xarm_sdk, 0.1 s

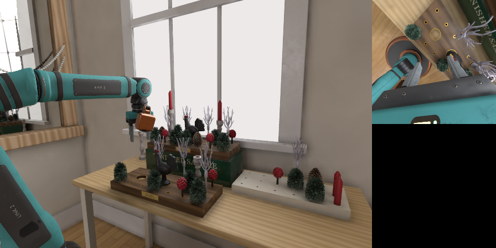R 417 16 254, 3 9 -100, 94 -35 0, 65. Camera -162 -694 445, 78 60 -15, 61 -79 -2
arm.set_servo_cartesian([417.4, 15.9, 254.3, -179.8, -5.7, 69.7])
arm.set_gripper_position(500)

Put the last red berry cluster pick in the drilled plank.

arm.set_servo_cartesian([442.1, -43.9, 273.3, -180.0, -2.7, 71.2])
